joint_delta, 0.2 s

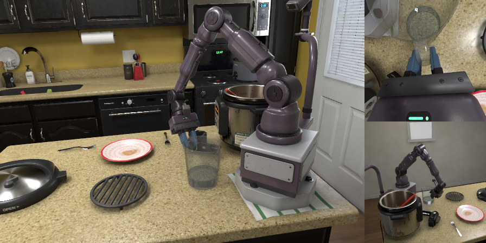R joints 11 45 14 111 10 58 23, 280 61 1022, -54 31 -79, 49 87 0, 22. Camera -214 749 1420, 57 -75 -35, -80 -59 -4

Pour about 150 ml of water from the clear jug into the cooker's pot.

R500500500500500500500478
